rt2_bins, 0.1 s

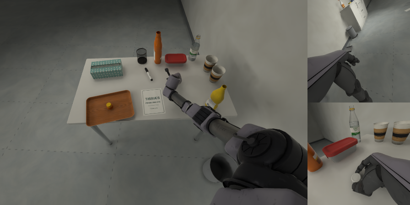R 522 -687 748, 63 -18 -76, -38 -92 -10, 14, tips 15 26 124, 22 67 125, 5 44 73, -11 40 65, -27 38 58. L 292 462 690, 8 5 -100, 98 -18 6, 96, tips 15 12 123, 26 -105 124, 5 -106 125, -16 -106 122, -40 -102 103. Base. Head -53 58. Camera 201 -55 1524, 32 -42 -85, -80 -60 0

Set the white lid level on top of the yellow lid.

0 126 133 139 128 128 131 255 128 128 128 128 128 128 128 128 127 128 128 127 128 128 128 128 128 128 128 128 128 0 128 128 128 128 128 128 128 128 128 128 128 128 128 128 128 128 128 128 128 128
